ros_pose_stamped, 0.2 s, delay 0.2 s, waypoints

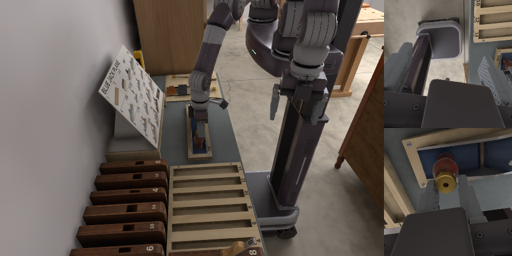R 365 203 93, 1 0 -100, 1 -100 0, 30. L 129 445 322, 0 -1 -100, 96 -28 1, 94. Base. Camera 400 971 716, 0 -79 -62, -100 4 -5
right_pose: {position: {x: 0.3646, y: 0.2034, z: 0.0928}, orientation: {x: 1.000, y: 0.003, z: 0.002, w: 0.002}}
right_gripper: {position: 0.0296}
left_pose: {position: {x: 0.1294, y: 0.4454, z: 0.3221}, orientation: {x: 0.799, y: 0.601, z: -0.002, w: 0.006}}
left_gripper: {position: 0.0940}
base: {forward: 0.0000, left: 0.0000, turn_left: 0.000}

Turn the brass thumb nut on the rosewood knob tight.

right_pose: {position: {x: 0.3797, y: 0.2078, z: 0.0928}, orientation: {x: 1.000, y: 0.002, z: -0.003, w: 0.002}}
right_gripper: {position: 0.0290}
left_pose: {position: {x: 0.1314, y: 0.4433, z: 0.3221}, orientation: {x: 0.802, y: 0.597, z: -0.003, w: 0.005}}
base: {forward: -0.0001, left: 0.0000, turn_left: 0.000}
